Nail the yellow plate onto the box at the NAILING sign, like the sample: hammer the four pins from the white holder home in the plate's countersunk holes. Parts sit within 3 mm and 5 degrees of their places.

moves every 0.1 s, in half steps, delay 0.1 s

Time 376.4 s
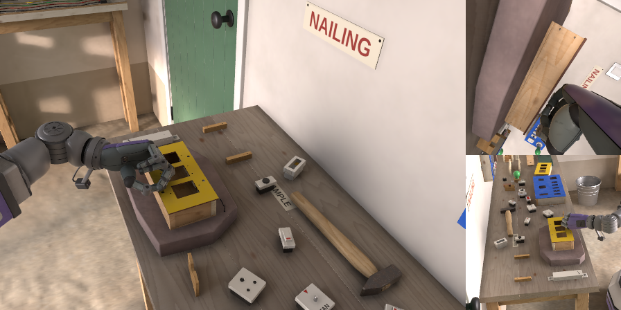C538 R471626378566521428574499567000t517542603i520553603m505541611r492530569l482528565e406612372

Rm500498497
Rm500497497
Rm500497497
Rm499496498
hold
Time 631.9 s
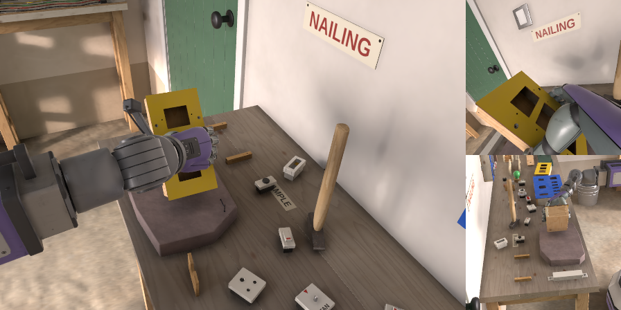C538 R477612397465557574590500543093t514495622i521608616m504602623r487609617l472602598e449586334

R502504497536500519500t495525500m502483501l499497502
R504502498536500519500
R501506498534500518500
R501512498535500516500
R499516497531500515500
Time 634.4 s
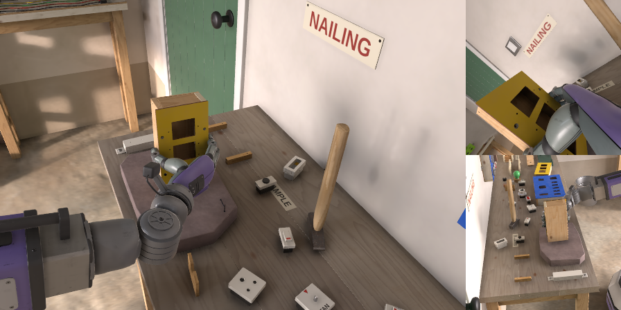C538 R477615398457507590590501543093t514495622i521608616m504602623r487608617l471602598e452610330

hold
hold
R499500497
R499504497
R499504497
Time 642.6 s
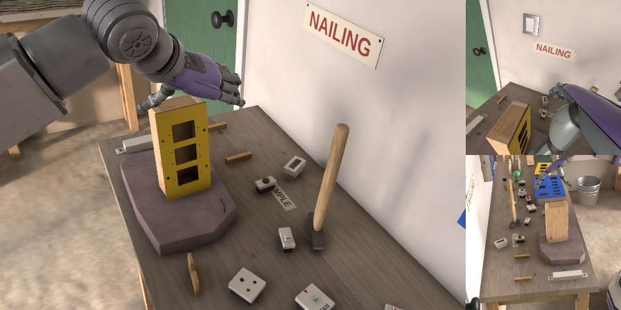C538 R483581387482591537591501542093t514470610i521623606m504624610r488625606l470619584e449547339

R479480539464498481500
R479486543462498482500
R479492543462500482500
R479496543463500483500
R477500542463500483500
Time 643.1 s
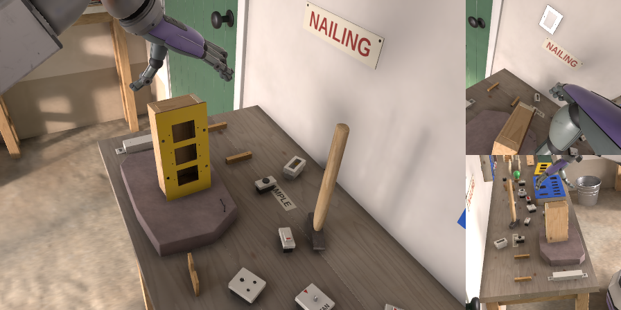C538 R478578397497600506591500542093t514470610i521623606m504624610r488625606l470619584e441539360

R478506541463500483500
R479512539464498481500
R479516539464498481500
R480522537462500482500
R480524537462500482500
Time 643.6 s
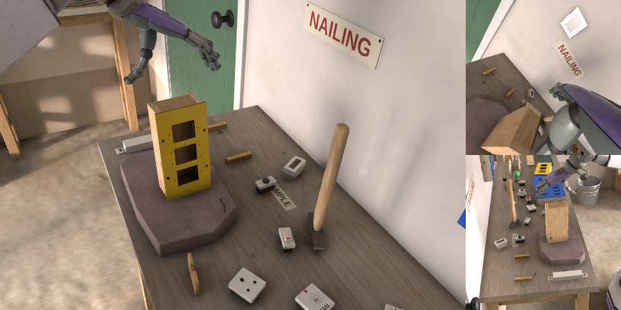C538 R474580406512596475591500542093t514470610i521623606m504624610r488625606l470619584e432540382

R481528536463500483500
R482530534463498483500
R485536531463498483500
R486542524464498481500
R489546517464498481500
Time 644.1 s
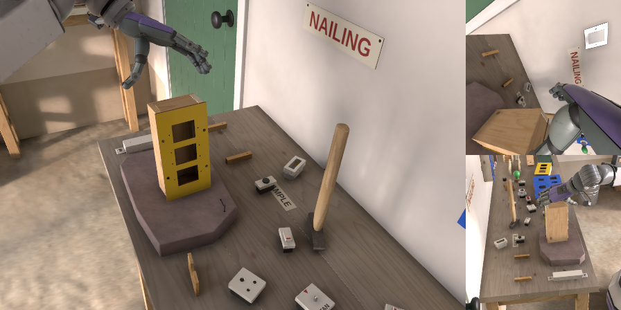C538 R470588414525580446590500543093t514470610i521623606m504624610r488625606l470619584e423550403

R492550509464496481500
R493558503463496483500
R497562498463496483500
R498564496462496482500
R499564494464494481500
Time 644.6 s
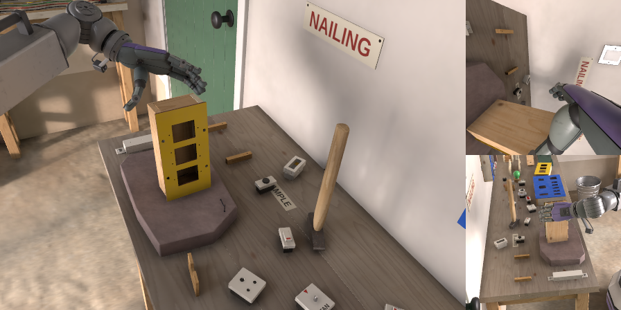C538 R469601415538554425589500545093t514470610i521623606m504624610r488625606l470619584e417571414

R497554493471496486500
R496542495478496490500
R499522497487498494500
hold
hold
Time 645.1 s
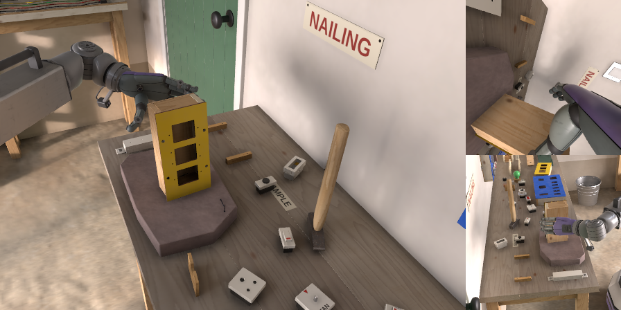C538 R469611414545534418588500548093t514470610i521623606m504624610r488625606l470619584e413590417

hold
hold
R499498497
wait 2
R505502489
R509506479
R516510465
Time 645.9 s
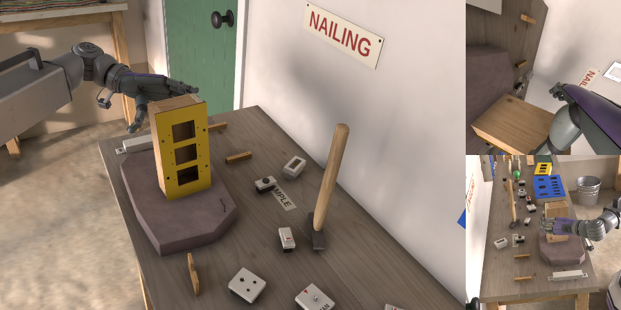C538 R470612413545534418588500548093t514470610i521623606m504624610r488625606l470619584e414590417

R520514455
R521516454
R520516458
R516510468
R510506478
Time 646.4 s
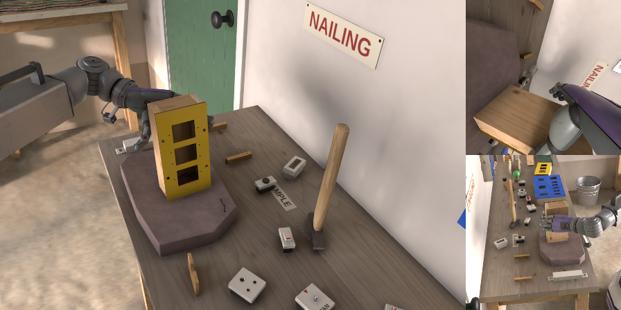C538 R474616404545534418588500548093t514470610i521623606m504624610r488625606l470619584e417593408

R506502487
hold
hold
hold
hold
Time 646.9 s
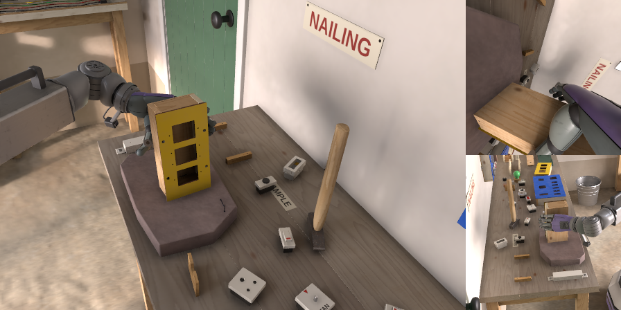C538 R475616402545534418588500548093t514470610i521623606m504624610r488625606l470619584e418594405

Ri500501500r500499501l500499501
Rt501502503i500497503m500496503r500496503l501496504
Rt500504505i500496504m500495504r500495504l501496504
Rt500505504i500495504r500495504
Rt500505503i500494504m500496504r500495504l499502498
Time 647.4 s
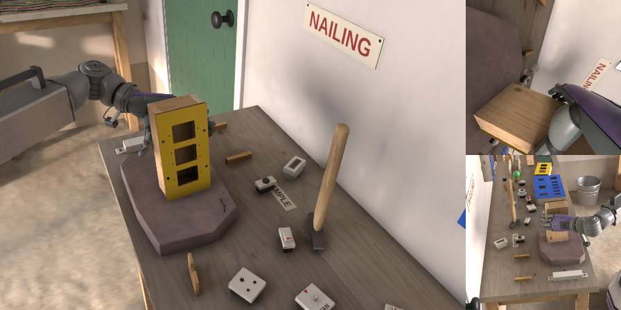C538 R475616402545534418588500548093t515473614i521620609m504620613r488621609l471615587e418594405

Ri500494504m500495503r500495504
Rt500498499i500494504m500495504r500495504
Rt500496497i500495503m500495503r500494504l500501499
Ri500495503m500495503r500493504l500501499
Ri500495503m500495503r500497501
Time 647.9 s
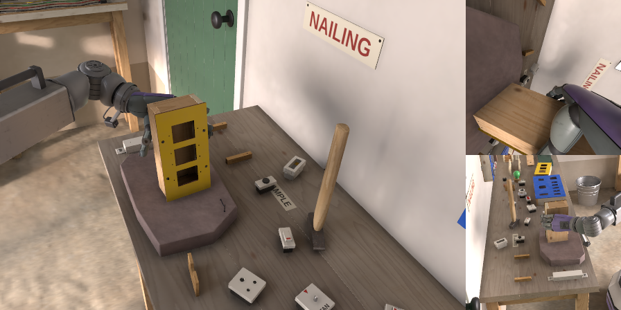C538 R475616402545534418588500548093t513474615i521611614m504614618r488614615l470618585e418594405

Rm500495503
Ri500496503m500496503
Ri500496502m500495502
Ri500495502m500495501r500501500
Ri500499500m500495501
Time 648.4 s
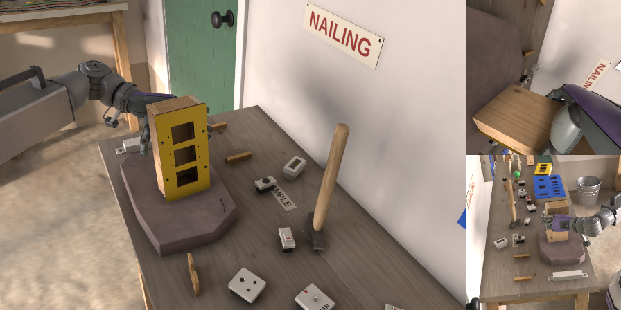C538 R475616402545535418588500548093t514477615i521605618m504606622r488611616l470619584e418594405

hold
Rm500495501
Ri500501500m500495500
Ri500501500m500495500
Rm500496500
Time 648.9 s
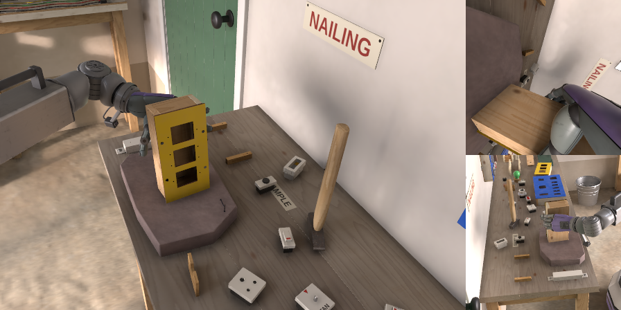C538 R475616402545535418588500548093t513475615i521606618m504599623r488612616l470619584e418594405

Rt502500501i500498501m499500500r500498501
Rt503516506i500492502m500496500r500496502l500499501
Rt502527508i500486503m500493500r500495502
Rt502533507i500483503m500490500r500495502
Rt501525504m500490500r500496502
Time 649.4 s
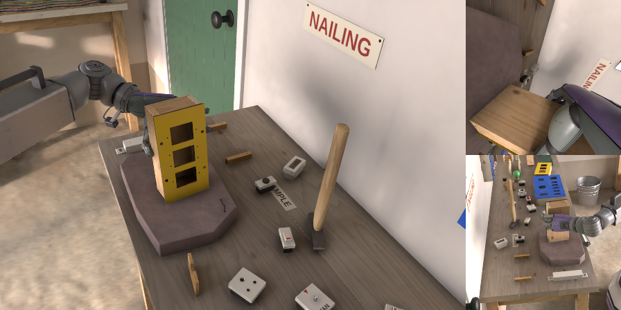C538 R475616402545534418588500548093t515488620i521598620m504596623r488608618l470618585e418594405

Rt501526503i500486503m500486500
Rt501526502i499485503r500493502
Rt501528502i499484503m500485499r500494502
Ri499483503r500496501
hold
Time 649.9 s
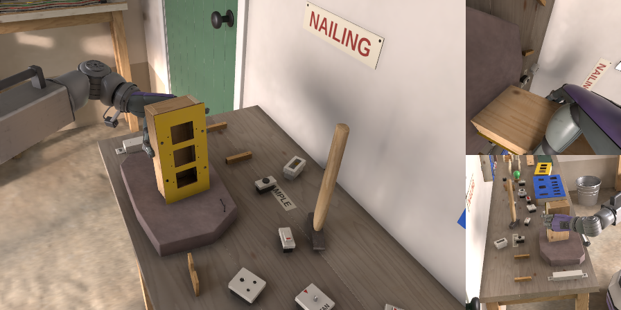C538 R475616402545535418588501548093t515489621i521599620m504595623r488602620l470618585e418594405

hold
hold
Ri499479503r499499500
hold
hold
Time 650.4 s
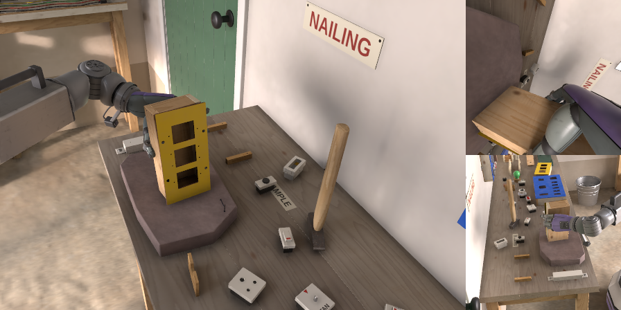C538 R475616402545535418588501548093t515490622i521600620m503596623r488602620l470618585e418594405

hold
Rt501526501m501483500r500498500
hold
hold
hold
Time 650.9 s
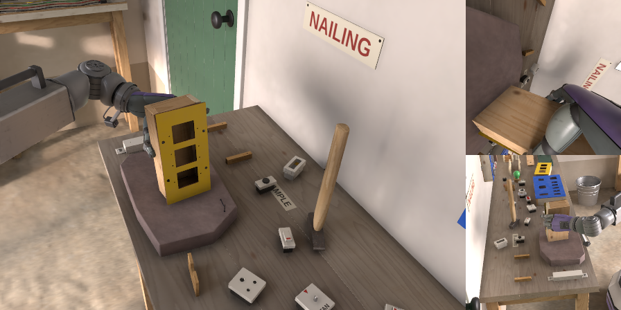C538 R475616402545534418588501548092t515490622i521600620m503596623r487600620l470618585e418594405

hold
hold
hold
Rt500525501r500499500
hold
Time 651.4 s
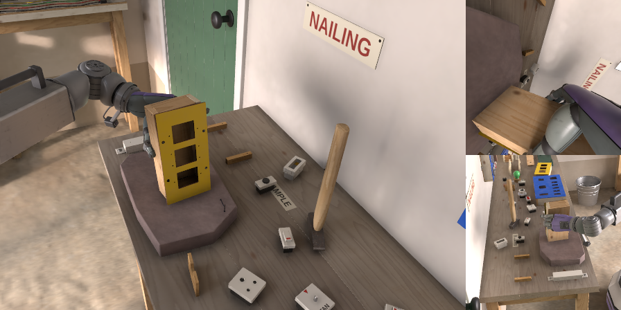C538 R475616402545534418588501548092t515490622i521600620m503596623r487600620l470618585e418594405

hold
R499492497
R499486497
R499480497t499524501m501484500r500496501
R499480497
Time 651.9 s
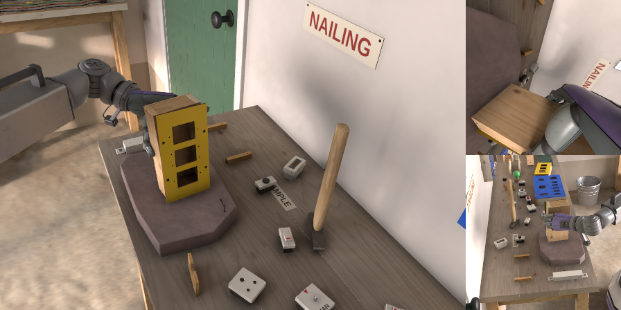C538 R475615402545535418588501548092t517490622i521599620m504596623r487599620l470618585e418593405

R499486497t496524500
hold
Rt495524500m501484499
hold
Rt494523500
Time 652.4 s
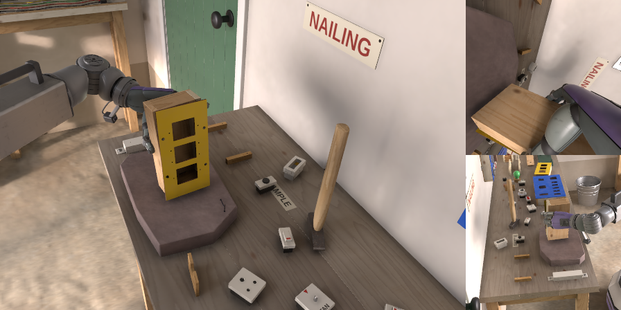C538 R475613401545535418588500548092t517490622i521599620m504596623r487597620l470618585e418591405

hold
hold
hold
Rt493523500i500479503
Re501498503
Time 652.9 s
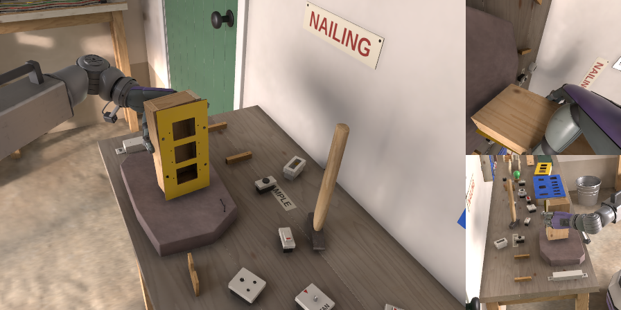C538 R475613402545535418588500548092t517490622i521599620m504596623r487598620l470618585e418591405

Re501496503
Re499494504
Rt494522500r501497501e501496503
Re499494504
Re501494503
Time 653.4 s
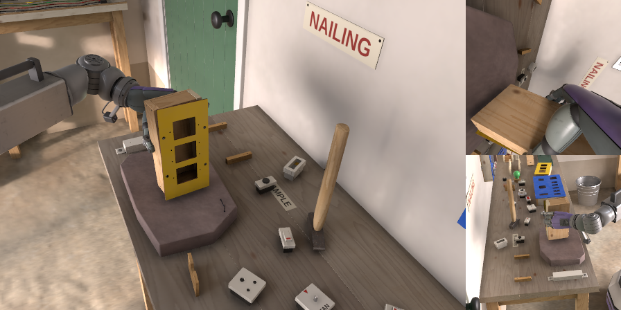C538 R475613402545534418588500548092t515490622i522599620m505596623r488598620l470618585e418590405

Re499494502
Re499494502
Re501492503
Re501492503
Re501492503
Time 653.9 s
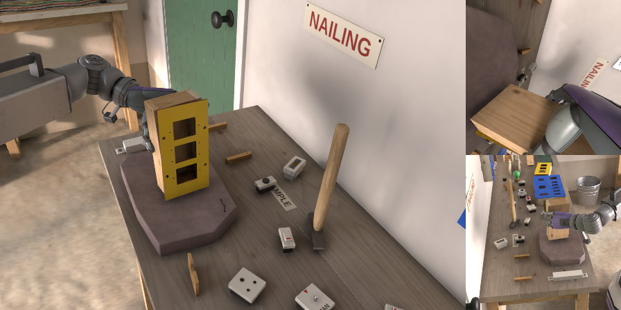C538 R475613401545534418588500548092t515490622i522599620m505596623r488599620l470618585e418589405

Re501492503
Re501492503
Re501494503
Rt495521500r500496501e501494503
hold
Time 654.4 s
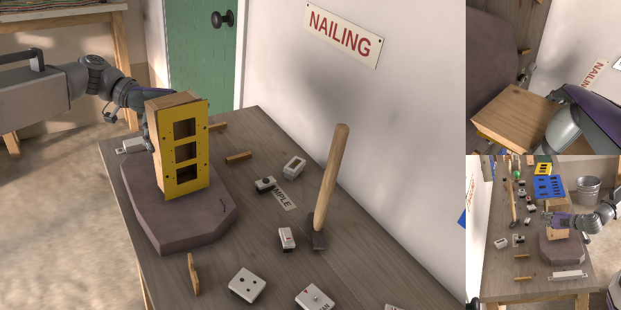C538 R475613402545534418588500548092t515490622i522599620m505596623r488599620l470618585e418588406

R499494497
hold
hold
hold
hold
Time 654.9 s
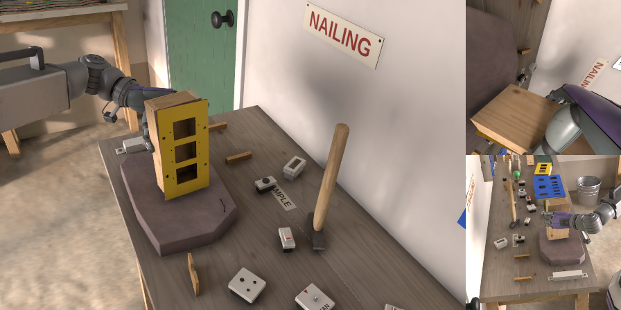C538 R475613401545535418588500548092t515490622i522599620m505596623r488598620l470618585e418587406

R502492501507502504500t496521500
R504484505516504508500
R506478509527506513500
R506474509533508515500
R508478505537508517500
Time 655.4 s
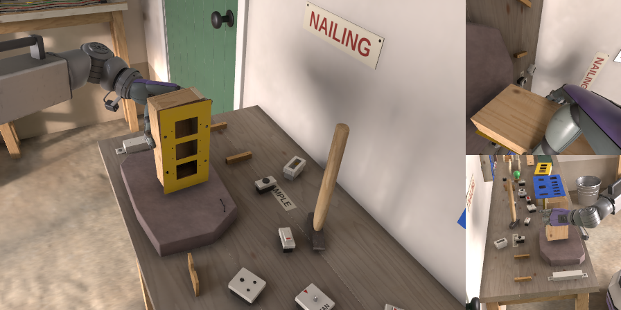C538 R476611403540548422589500545092t516490622i522599620m505596623r488598620l470618585e421581406

R511482502537510517500
R510488499536512514500
R509492497537512513500
R509494494537512513500
R510494492537512513500
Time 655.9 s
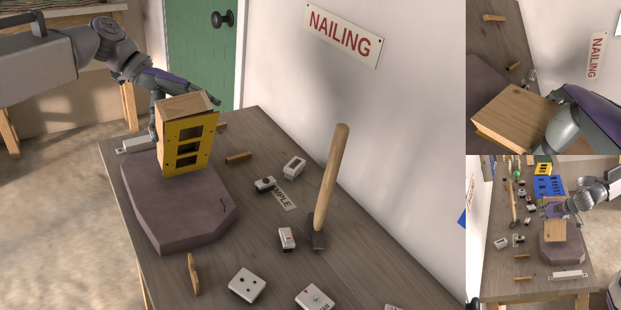C538 R478609404525574438593499537092t516490622i522599620m505596623r488598620l470618585e427569401

R510494492537514513500
R510496492537514513500
R508500491537514513500
R508502491537514510500
R508508491536514507500
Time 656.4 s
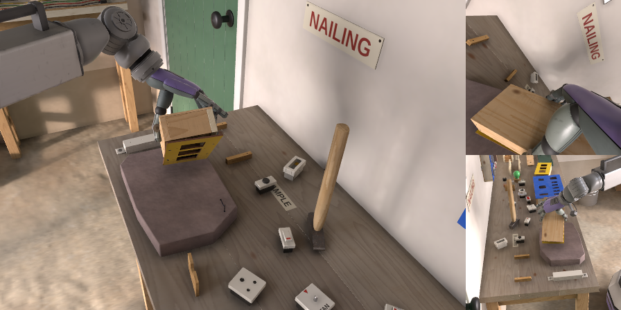C538 R480610404510592463597499525092t516490622i522599620m505596623r488598620l470618585e434563392

R507514493536514507500
R505520492537516505500
R505522492538518504500
R507524490537518503500
R507526490537518503500t497521500i499478503r500496501
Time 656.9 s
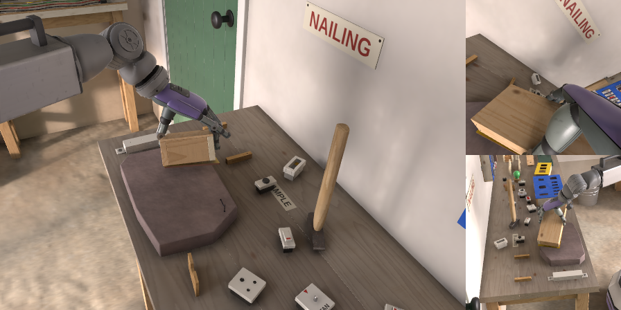C538 R482616404503600493599498511092t516490622i522599620m505596623r488598620l470618585e437564382

R507526490537518503500
R505524489539518502500
R504526491538516504500
R502528489537514503500
R502530487535510501500
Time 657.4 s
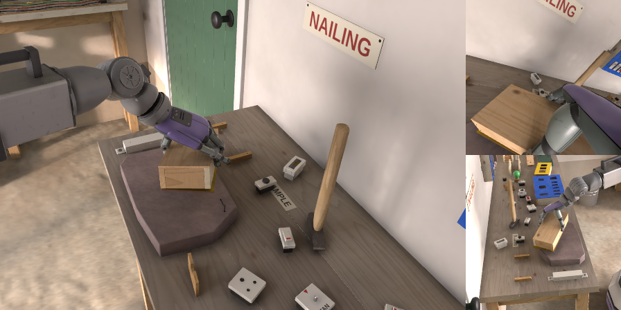C538 R483623403501597525600500496092t516490622i522599620m504596623r488598620l470618585e438572371

R500528486532506499500
R500526486526502498500
R499522490520500499500
R500510493513500499500
hold
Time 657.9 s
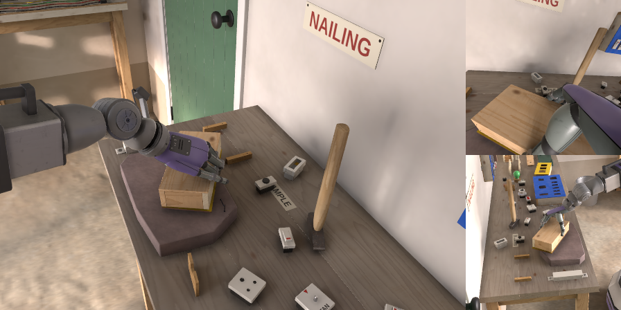C538 R483630402503589546600501492092t516490622i521599620m504596623r488598620l470618585e436582360

R499496497
hold
hold
hold
hold
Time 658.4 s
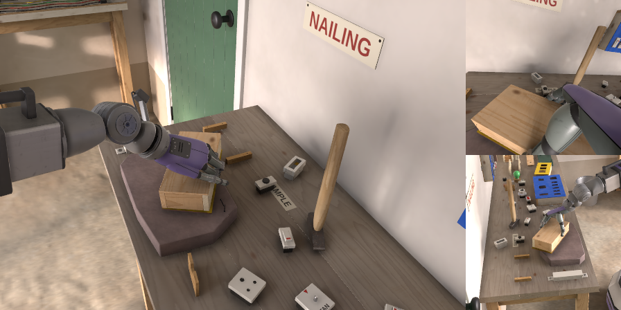C538 R483630402503588547600500492092t516490622i521599620m504596623r488598620l470618585e436583360

R490494493
R479494491501498503500
R472492489502494504500
R467492488501494506500
R466490487501494506500
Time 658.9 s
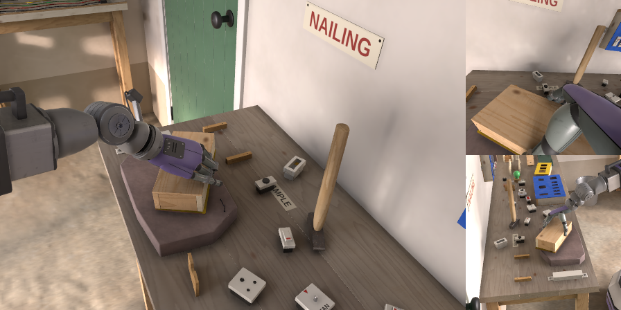C538 R479630400501588548600502495092t516490622i521599620m504596623r488598620l470618585e434582358

R466490487501494506500
R470492483502494508500
R474492481501494513500
R480492480501492517500
R484492480500492519500
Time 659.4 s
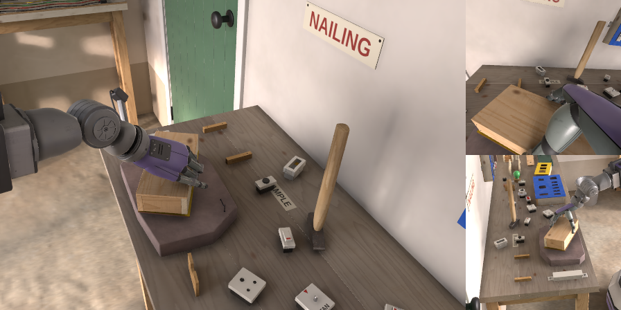C538 R471628397492587548600510499092t516490622i521599620m504596623r488598620l470618585e430579353

R493492481500494522500
R503490485501496524500
R510488492501496527500
R512490496500498526500
R514490497500498526500
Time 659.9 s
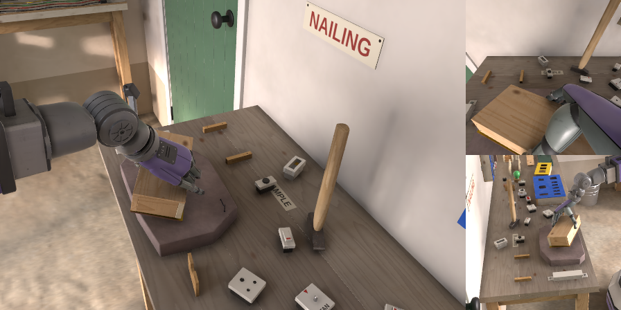C538 R470626394472583548596529504092t516490622i521599620m504596623r488598620l470618585e437575350

R516490498500498526500
R516492498501498524500t497522501i499479503m501484500
R516494498500500522500
R514494497500500522500
R514494497500500522500
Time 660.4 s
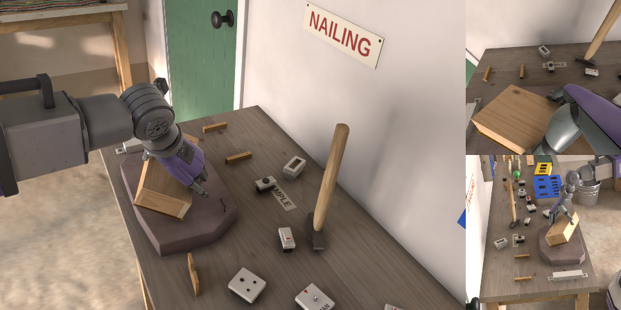C538 R473625394455576547587548505092t516490622i521599620m505596624r488598620l470618585e449572351

R514494497500498522500
R514494497498498521500
R511494498500500519500
R509494497499500516500
R505496496501500510500
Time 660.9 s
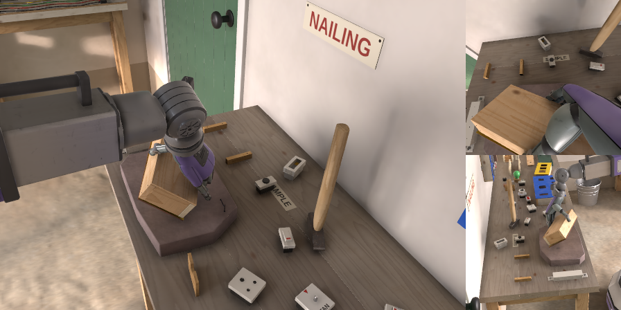C538 R476624394442567547577563505093t516490622i521599620m505595624r488598620l470618585e461572352

hold
hold
hold
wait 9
R504496498501500506500
R508496498501500513500
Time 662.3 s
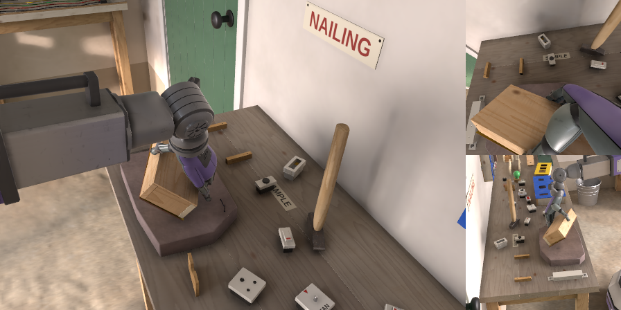C538 R476624394440565546576565505092t516490622i521599620m505595624r488598620l470618585e463572352

R511498498501500517500
R511498498500498519500
R513498499498498521500
R514498497498498521500
R511498498500500519500
